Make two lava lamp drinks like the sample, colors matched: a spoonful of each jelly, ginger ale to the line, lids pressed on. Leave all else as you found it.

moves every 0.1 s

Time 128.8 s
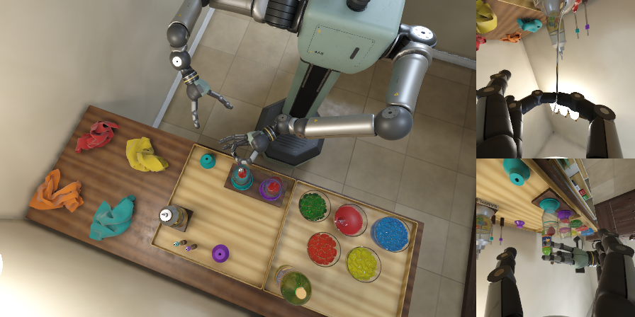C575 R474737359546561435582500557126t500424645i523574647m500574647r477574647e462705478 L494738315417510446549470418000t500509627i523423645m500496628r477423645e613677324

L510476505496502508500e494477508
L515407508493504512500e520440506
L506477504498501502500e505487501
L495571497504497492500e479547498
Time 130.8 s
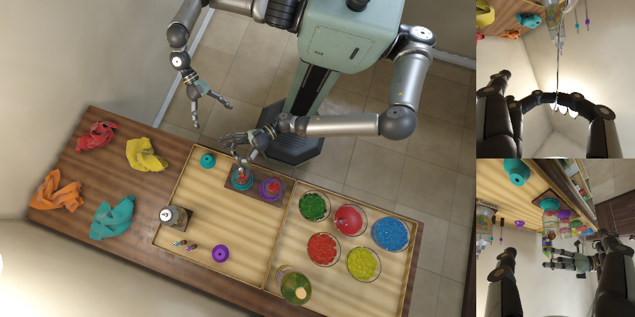C575 R473737359546561435582500557126t500424645i523574647m500574647r477574647e462706478 L493729314416509446550470419000t500509627i523423645m500496628r477423645e615675324

hold
hold
hold
hold
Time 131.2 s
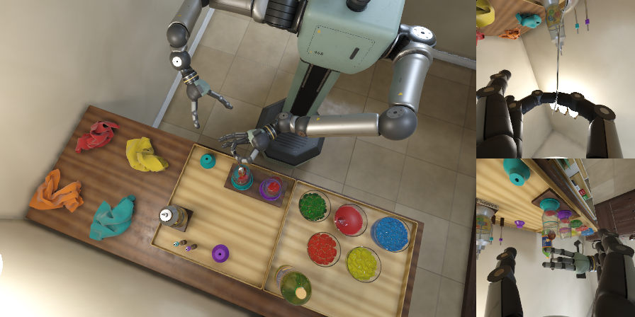C575 R474737359546561435582500557126t500424645i523574647m500574647r477574647e462706478 L494729314416508446550470419000t500509627i523423645m500496628r477423645e615675324

hold
hold
L507494494507500506500
L513489486516500512500e522507490
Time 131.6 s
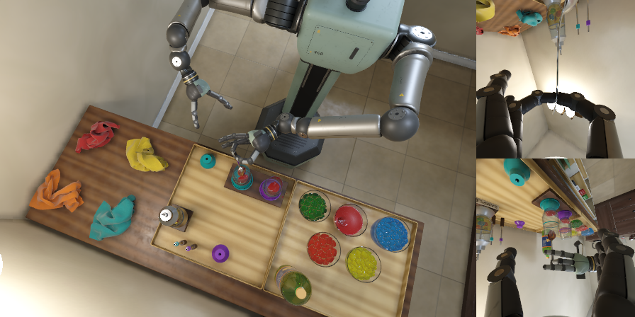C575 R473737359546561435582500557126t500424645i523574647m500574647r477574647e462706478 L495727312416508446551480417000t500509627i523423645m500496628r477423645e617676323

L522485475528500520500e538516485
L529484467537500527500e549527484
L533488460541499531500e552536487
L533494459542498532500e547537490
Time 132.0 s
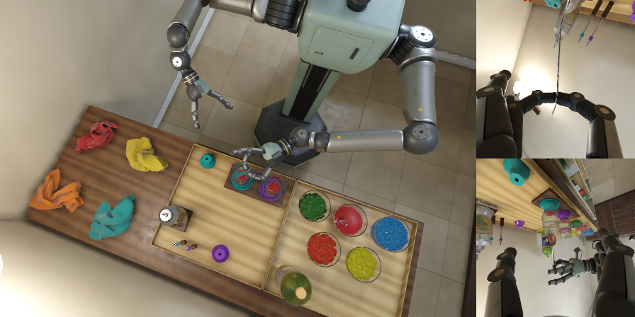C575 R474737359546561435582500557126t500424645i523574647m500574647r477574647e462705478 L507722297414504449547546425000t500509627i523423645m500496628r477423645e637686316

L530502462542497531500e538539496
L528509466542497531500e531541500
L526519469543497531500e527543504
L522526473543497529500e521543507
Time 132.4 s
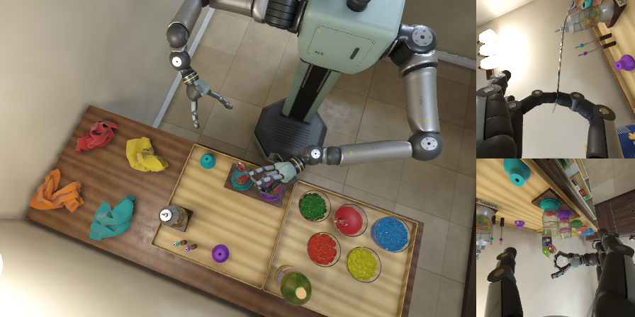C575 R474737359546561435582500557126t500424645i523574647m500574647r477574647e462705479 L516726283415501447522592467000t500509627i523423645m500496628r477423645e652703315

L518533480545497528500e515542509
L516534487542497527500e510538510
L526527492532496521500e518529510
L540517494521494514500e529517510
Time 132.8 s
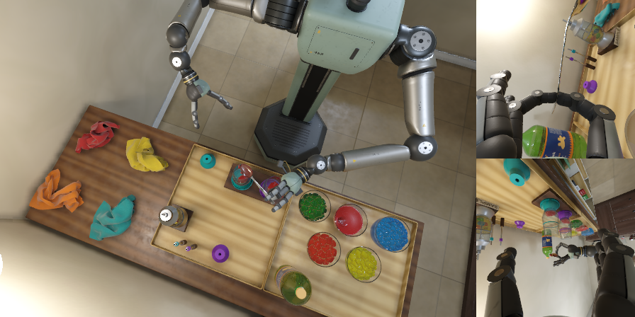C575 R473737359546561435582500557126t500424645i523574647m500574647r477574647e462706478 L527741275418504443484594530000t500509627i523423645m500496628r477423645e660718319

L555507492511491507500e539506510
L564501490503490502500e543499511
L567499489501489500500e545495513
L567499489501489500500e544493515
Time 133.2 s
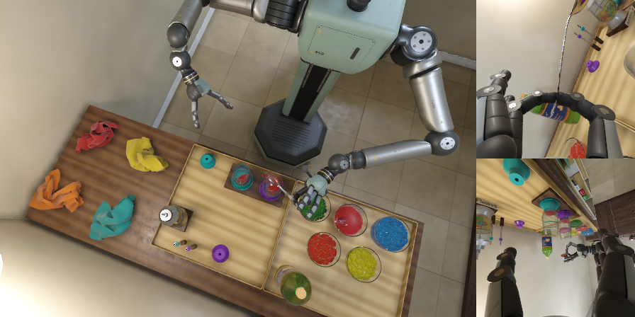C575 R474737359546561435582500557126t500424645i523574647m500574647r477574647e462705478 L554742269427506432476591533000t500509627i523423645m500496628r477423645e679719324

L566499489500489500500e542493517
L566499488500489500500e541492520
L567499488501489500500e539491522
L567500488501489500500e537489523
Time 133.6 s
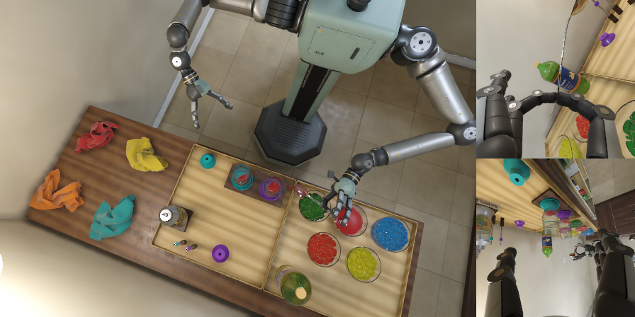C575 R474737359546561435582500557126t500424645i523574647m500574647r477574647e462705478 L583742263439507421471591530000t500509627i523423645m500496628r477423645e698715332

L567501488501489500500e534487523
L566503489501489500500
L566508489500489500500
L566513489500489500500
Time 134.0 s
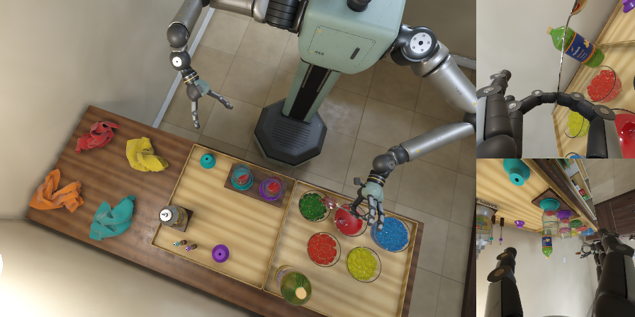C575 R474737359546561435582500557126t500424645i523574647m500574647r477574647e462705478 L612745257453508412467591526000t500509627i523423645m500496628r477423645e712710342

L565515488501489500500
L564516488501489500500e515493517
L566517488501489500500e513492515
L564516489501489500500e512493515
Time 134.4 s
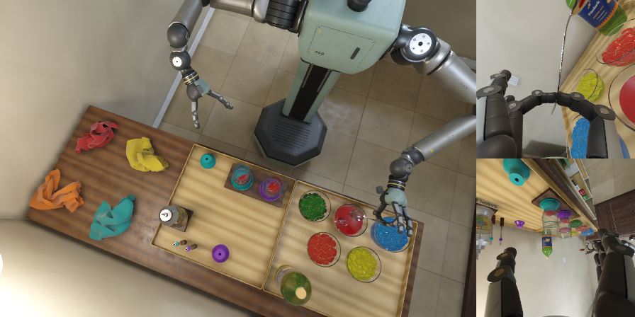C575 R474737359546561435582500557126t500424645i523574647m500574647r477574647e462705478 L640753250468509406463590522000t500509627i523423645m500496628r477423645e720707351

L566517489501489500500e509496512
L565517489500489500500
L564516488501489500500
L563516489502489500500
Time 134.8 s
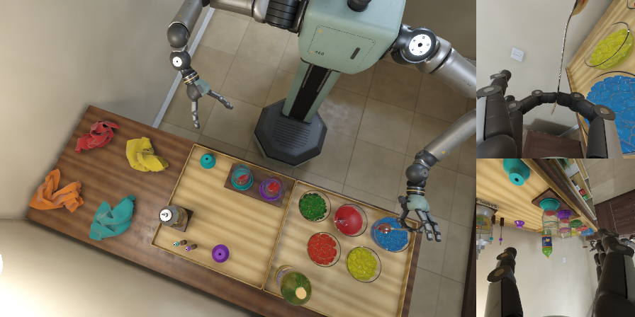C575 R474737359546561435582500557126t500424645i523574647m500574647r477574647e462705478 L668760244483511402460590517000t500509627i523423645m500496628r477423645e724706356

L555515492507490497500
L544515495513493493500
L528511498519496490500
L516510501524498488500
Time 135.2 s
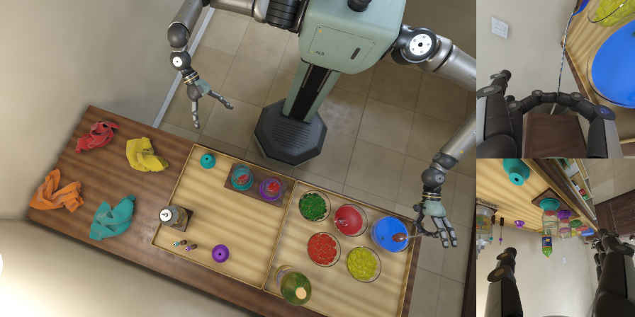C575 R474737359546561435582500557126t500424645i523574647m500574647r477574647e462705478 L685767241494533406469589533000t500509627i523423645m500496628r477423645e727701361

L509507502523499489500
L507505502519499491500
L504503501512499494500
hold
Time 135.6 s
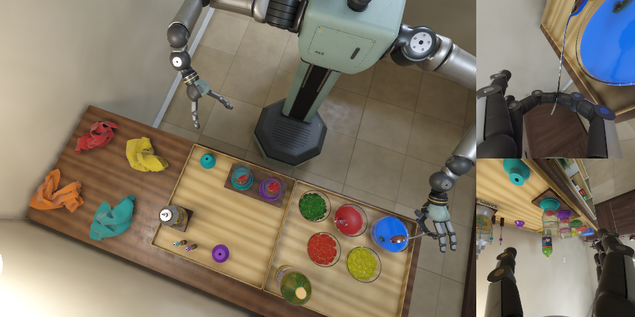C575 R474737359546561435582500557126t500424645i523574647m500574647r477574647e462705478 L688770242501553415479583552000t500509627i523423645m500496628r477423645e728697361

L500500501502500499500
hold
hold
hold
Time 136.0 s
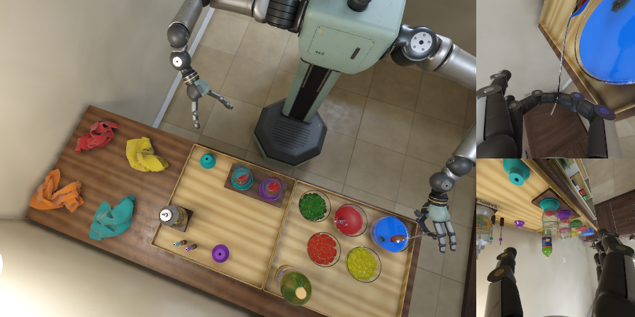C575 R474737359546561435582500557126t500424645i523574647m500574647r477574647e462705478 L688770242501554416480582553000t500509627i523423645m500496628r477423645e727697361

hold
hold
L500499502
L500498502
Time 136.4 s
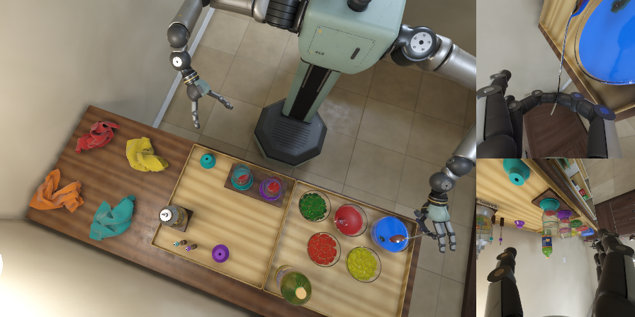C575 R474737359546561435582500557126t500424645i523574647m500574647r477574647e462705478 L687770242501554416480582553000t500509627i523423645m500496628r477423645e727697361

hold
hold
hold
L502496500498501496500
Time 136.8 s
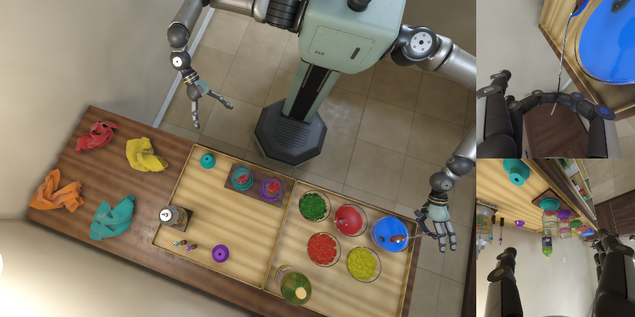C575 R474737359546561435582500557126t500424645i523574647m500574647r477574647e462705478 L687770242501554416480582553000t500509627i523423645m500496628r477423645e727697361

L504492500496503489500
L506488500493505480500
L505484500490506474500
L503483500488506470500
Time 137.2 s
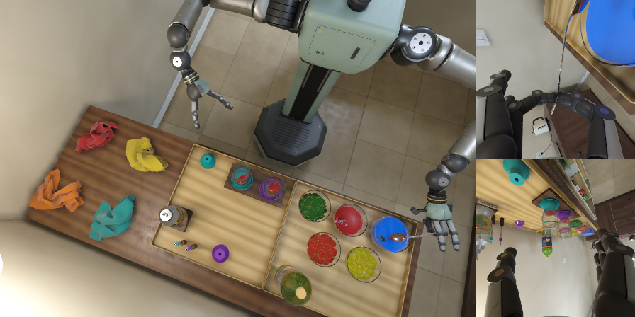C575 R474737359546561435582500557126t500424645i523574647m500574647r477574647e462705478 L690764241510541409511590542000t500509627i523423645m500496628r477423645e728698361

L501485501488506470500
L497489503489507470500
L496493504490506472500
L495502504493504478500e491512485
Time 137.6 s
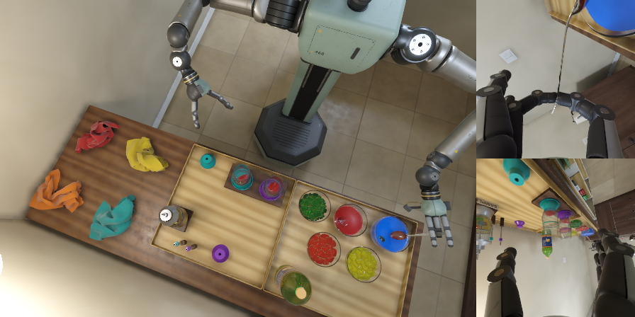C575 R474737359546561435582500557126t500424645i523574647m500574647r477574647e462705478 L689760242515521403551582526000t500509627i523423645m500496628r477423645e726702359

L495512504495502484500
L495518502497501489500
L496524502499501493500
L496521500500500499500
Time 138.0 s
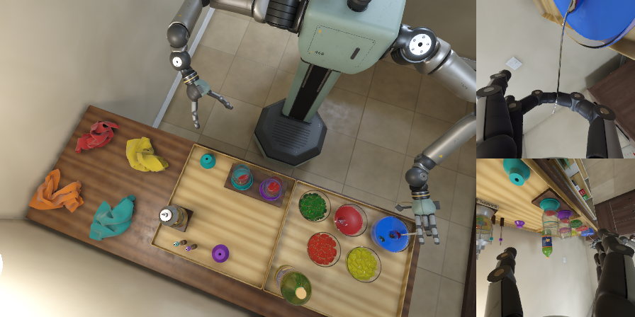C575 R474737359546561435582500557126t500424645i523574647m500574647r477574647e462705478 L687769242515515402563575522000t500509627i523423645m500496628r477423645e721707353

L497517498500500504500
L497514497500500509500
L495512497500500511500
L495509497500500511500
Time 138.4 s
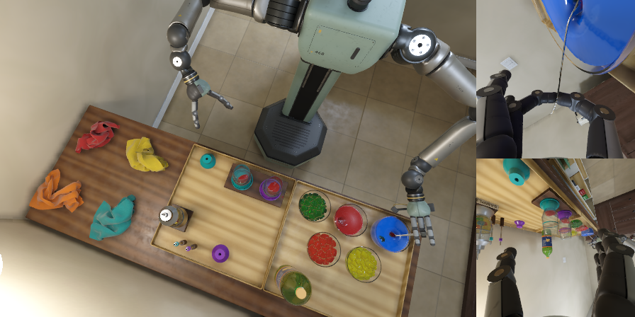C575 R474737359546561435582500557126t500424645i523574647m500574647r477574647e462705478 L685775241513518403553582522000t500509627i523423645m500496628r477423645e719711351

L495508497500500510500
L495507497500500509500
L495506497500500509500
L496505498500500509500
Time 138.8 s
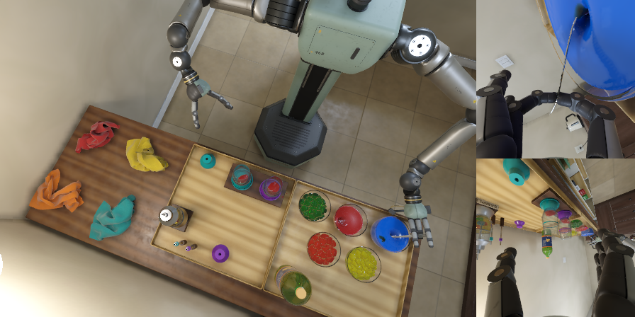C575 R474737359546561435582500557126t500424645i523574647m500574647r477574647e462705478 L683778239511520403541588523000t500509627i523423645m500496628r477423645e718713350

L497505498500500508500
L499503499500500508500
L501500499500500509500
L502499500500500510500
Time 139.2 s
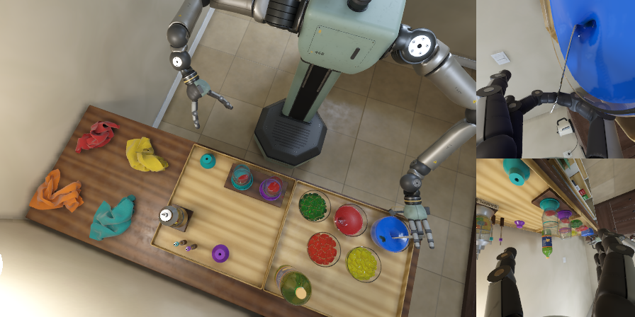C575 R474737359546561435582500557126t500424645i523574647m500574647r477574647e462705478 L682780238508522403530593523000t500509627i523423645m500496628r477423645e718713350

L503498500500500510500
L505498501500500510500
L506498501500500511500
L506498501500500512500e503494502
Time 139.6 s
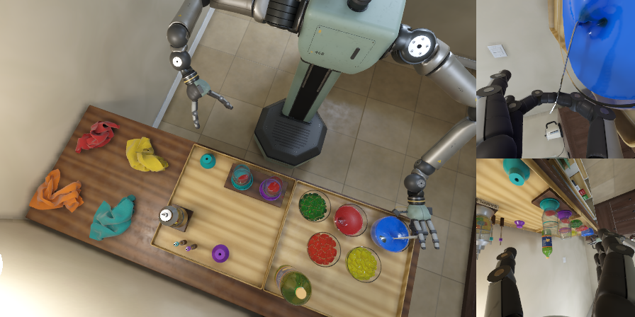C575 R474737359546561435582500557126t500424645i523574647m500574647r477574647e462705478 L684779238505523403515596523000t500509627i523423645m500496628r477423645e719712352

L507498501499500512500
L509496502498501514500
L510494503497501517500
L511490503494501519500
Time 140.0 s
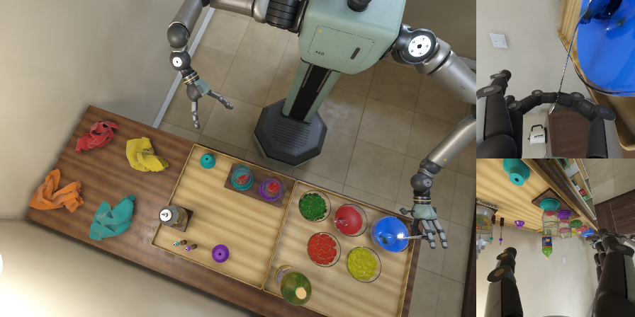C575 R474737359546561435582500557126t500424645i523574647m500574647r477574647e462705478 L687778238499520402493598520000t500509627i523423645m500496628r477423645e721710353

L511488503492502520500
L510485503489502520500
L510483503487501520500
L507486502489500515500
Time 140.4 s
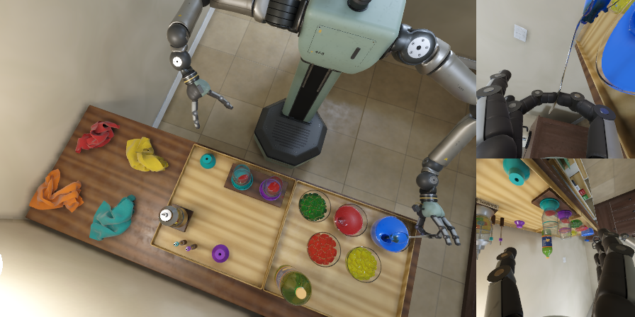C575 R474737359546561435582500557126t500424645i523574647m500574647r477574647e462705478 L692771239493504400465593506000t500509627i523423645m500496628r477423645e721712355

L504489501492500510500
L501494501496500506500
hold
hold
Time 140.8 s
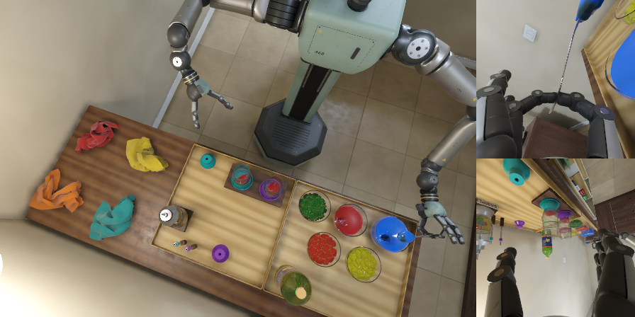C575 R474737359546561435582500557126t500424645i523574647m500574647r477574647e462705478 L692769239493499400458591502000t500509627i523423645m500496628r477423645e720714354

hold
hold
L489497503500502500500
L476495506500504499500
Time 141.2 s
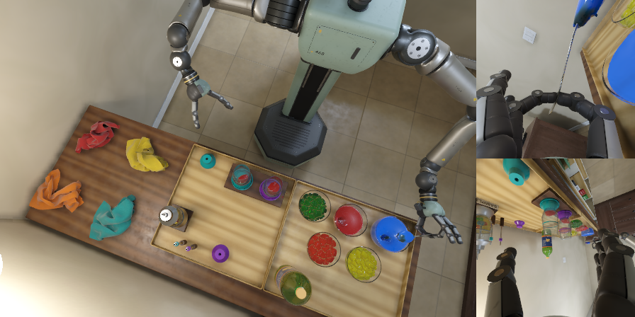C575 R474737359546561435582500557126t500424645i523574647m500574647r477574647e462705478 L689769240491499400459591503000t500509627i523423645m500496628r477423645e721714354

L458492509500507499500
L445489512500509499500e498497495
L438488513500510499500e496499493
L436488512500511499500e494500491
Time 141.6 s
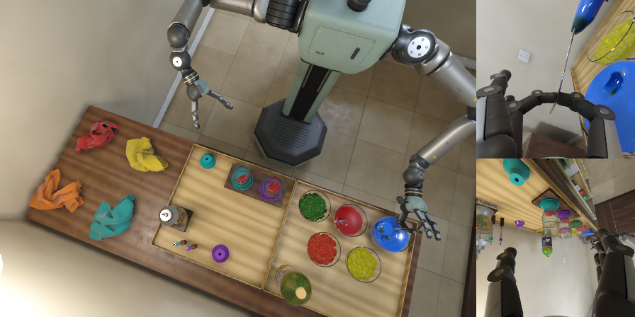C575 R474737359546561435582500557126t500424645i523574647m500574647r477574647e462705478 L665765245478499402461592508000t500509627i523423645m500496628r477423645e720713353

L435489513501511499500
L436488513500511499500
L437489513500511499500
L437488513500511499500
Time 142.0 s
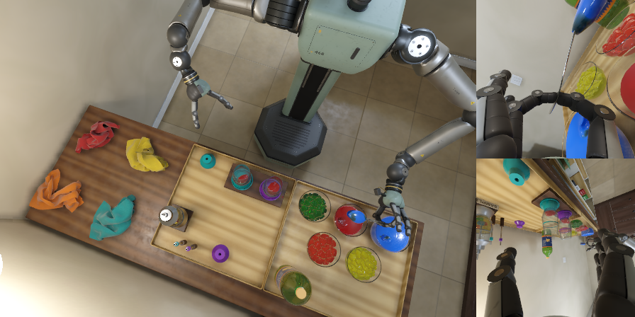C575 R474737359546561435582500557126t500424645i523574647m500574647r477574647e462705478 L637760251463500407465593514000t500509627i523423645m500496628r477423645e716715349

L436488513501511499500e486505485
L436489513501511499500e483505482
L436488512500511499500e481505481
L436489513500511499500e479506481
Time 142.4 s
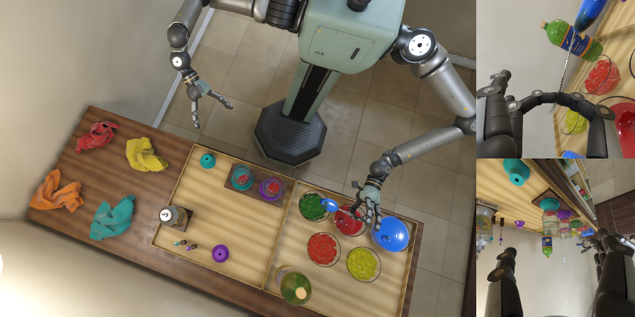C575 R474737359546561435582500557126t500424645i523574647m500574647r477574647e462706478 L609756257448502414470593520000t500509627i523423645m500496628r477423645e709717342

L437489513500510499500
L437489513501511499500
L437488513501511499500e472503479
L438487512500510499500
